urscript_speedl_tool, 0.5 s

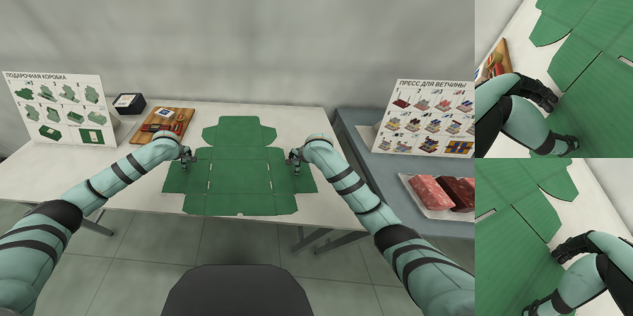R 233 527 387, 5 99 -11, 1 11 99, 71, tips 13 -2 105, 18 82 105, 4 81 105. L -211 530 401, -6 99 -11, 0 -11 -99, 47, tips 13 -11 105, 18 -74 105, 4 -68 105. Base. Head 0 43. Camera 1347, 0 78 63, 100 0 0

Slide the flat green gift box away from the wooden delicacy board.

speedl(in_tool([-0.001, 0.008, 0.004, 0.01, 0.00, 0.00]), a=5) # right
rq_move(34) # right
set_thumb([0.000, 0.000, 0.000]) # right
set_index([0.000, 0.000, 0.000]) # right
set_middle([0.000, -0.002, 0.000]) # right
speedl(in_tool([0.001, -0.007, 0.003, -0.01, 0.00, 0.00]), a=5) # left
rq_move(116) # left
set_thumb([0.000, 0.000, 0.000]) # left
set_index([0.000, 0.009, 0.000]) # left
set_middle([0.000, 0.000, 0.000]) # left
set_base([-0.016, 0.006, -0.011])
set_head([0.00, 0.00])
